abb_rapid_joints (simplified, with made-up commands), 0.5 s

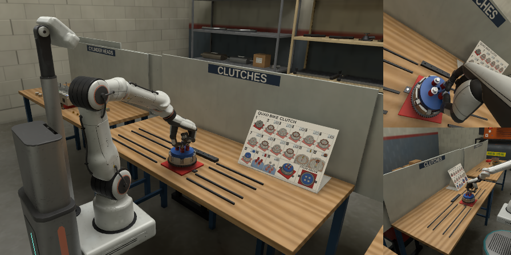R joints -21 -16 130 -43 42 40, 508 116 121, 2 -1 -100, 99 -16 2, 0, tips 25 53 153, 29 81 156, 9 62 97, -14 57 88, -30 57 79. Torso joints 389. Base. Camera -380 -932 755, 62 69 -36, 75 -66 2
MoveAbsJ [-21.0,-16.1,130.0,-42.8,42.3,39.9], v10, fine, tool0;
g_MoveTo 0.0;
Set_thumb [24.8,52.7,153.4];
Set_index [28.6,80.5,156.4];
Set_middle [9.0,61.5,97.5];
Set_ring [-13.8,57.1,87.6];
Set_little [-29.7,56.8,78.7];
Set_torso [388.7];
Set_base [0.0,0.0,0.0];

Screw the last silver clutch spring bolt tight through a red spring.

MoveAbsJ [-25.5,-3.6,115.3,-52.1,76.5,67.4], v150, fine, tool0;
g_MoveTo 0.5;
Set_thumb [26.9,68.3,146.0];
Set_index [29.5,63.5,146.9];
Set_middle [9.1,61.5,90.5];
Set_ring [-14.7,58.8,80.7];
Set_little [-30.2,58.6,73.4];
